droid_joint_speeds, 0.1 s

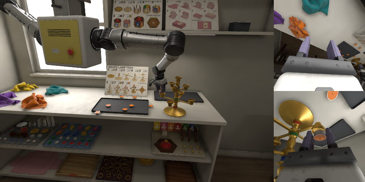R joints 45 91 -85 119 52 -49 71, 333 -508 165, 23 -12 -97, 44 90 0, 37. L joints 8 126 -30 134 106 -52 -117, 290 460 382, 0 0 -100, 60 -80 0, 52. Torso joints 580. Base. Camera -802 -692 570, 89 30 -35, 32 -95 1

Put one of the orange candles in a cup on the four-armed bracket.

[0.00, -0.01, 0.01, -0.04, 0.02, -0.01, 0.05, 0.65, 0.00, 0.00, 0.00, 0.00, 0.00, 0.00, 0.00, 0.44, 0.000, 0.000, 0.000, 0.00]
